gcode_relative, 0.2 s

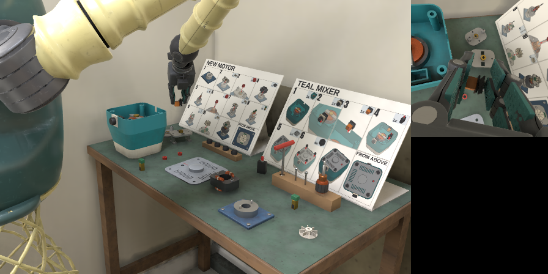R 668 136 1007, 29 56 -78, 89 -46 0, 28. Camera -146 -1010 1383, 59 73 -35, 78 -63 0

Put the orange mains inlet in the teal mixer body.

G91 G1 X-4.9 Y14.0 Z3.4 A-0.4 B0.3 C4.6 S17.7
